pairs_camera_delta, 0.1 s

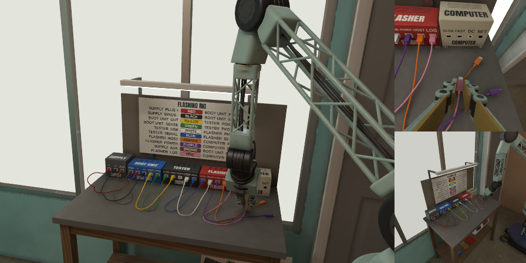R 212 311 1274, 19 64 74, 93 13 -35, 16. Camera 694, 4 -96 -28

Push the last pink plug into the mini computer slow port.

position x=-1 y=-24 z=+41 rotation rx=+0.5 ry=-4.5 rz=-0.7 grip=-16
